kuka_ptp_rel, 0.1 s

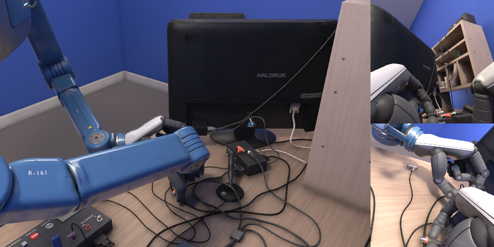R joints 24 49 -53 98 84 -52 -64, 566 -211 6, 5 5 -100, 6 100 5, 0, tips 24 53 154, 27 77 156, 9 61 92, -14 58 83, -31 58 75. L joints 8 14 -68 88 -88 -68 130, 605 -80 72, 85 -25 -46, -52 -35 -78, 0, tips 25 -55 153, 27 -78 156, 9 -64 89, -15 -61 80, -31 -59 72. Torso joints 506. Camera 480 -973 659, 12 87 -48, 99 -13 0

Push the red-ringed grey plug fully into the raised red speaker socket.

R: SET_little({little_x -0.3, little_y 0.5, little_z -1.1})
